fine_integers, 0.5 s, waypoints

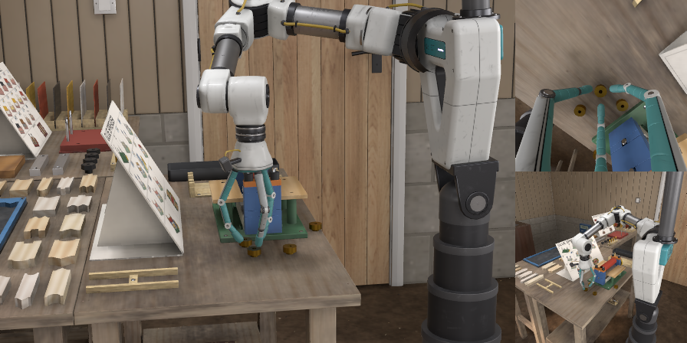R 428 -60 41, 0 0 -100, 25 -97 0, 40, tips 0 -26 200, 23 13 200, -23 13 200. Base. Camera 634 1594 588, -13 -96 -24, -99 14 -2
42755,-6044,4059,31123,4033,16,3987,0,-2616,19970,2282,1320,19960,-2290,1330,19956,0,0,0

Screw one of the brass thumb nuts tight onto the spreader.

42729,-5994,1620,31123,4031,7,4003,0,-2588,19986,2285,1355,19954,-2235,1360,19948,-6,10,0
